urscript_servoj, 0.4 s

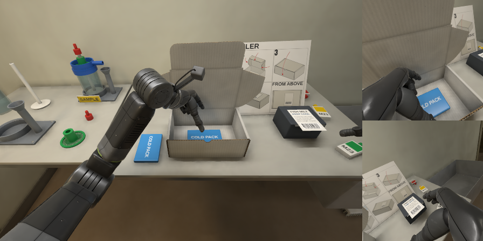R joints 55 73 -26 127 50 -69 110, 538 -304 200, 56 56 -61, 70 -71 0, 96, tips 15 -12 123, 21 106 124, 4 106 125, -13 107 122, -28 104 102. L joints 62 19 -29 106 38 -93 61, 584 67 128, 6 -51 -86, -99 -13 0, 68, tips 15 10 124, 15 -103 124, 6 -43 74, -10 -40 66, -22 -39 60. Torso joints 179. Base. Head 14 31. Camera 167 19 469, 73 21 -65, 24 -97 -4
servoj([0.9605, 1.2699, -0.4534, 2.2143, 0.8732, -1.2102, 1.9231]) # right
rq_move(0) # right
set_thumb([0.015, -0.012, 0.123]) # right
set_index([0.021, 0.106, 0.124]) # right
set_middle([0.004, 0.106, 0.125]) # right
set_ring([-0.013, 0.107, 0.122]) # right
set_little([-0.028, 0.104, 0.102]) # right
servoj([1.0898, 0.3383, -0.5008, 1.8491, 0.6663, -1.6233, 1.0633]) # left
rq_move(74) # left
set_thumb([0.015, 0.010, 0.124]) # left
set_index([0.015, -0.103, 0.124]) # left
set_middle([0.006, -0.043, 0.074]) # left
set_ring([-0.010, -0.040, 0.066]) # left
set_little([-0.022, -0.039, 0.060]) # left
set_torso([0.179])
set_base([0.000, 0.000, 0.0000])
set_head([0.2429, 0.5415])

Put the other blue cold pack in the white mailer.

servoj([0.9593, 1.2713, -0.4528, 2.2135, 0.8743, -1.2081, 1.9227]) # right
servoj([1.0633, 0.5098, -0.3234, 1.7231, 1.1624, -1.5965, 0.5233]) # left
rq_move(70) # left
set_thumb([0.015, 0.011, 0.124]) # left
set_index([0.015, -0.104, 0.124]) # left
set_little([-0.021, -0.039, 0.059]) # left
set_base([0.000, 0.000, -0.0001])
set_head([0.2451, 0.5419])
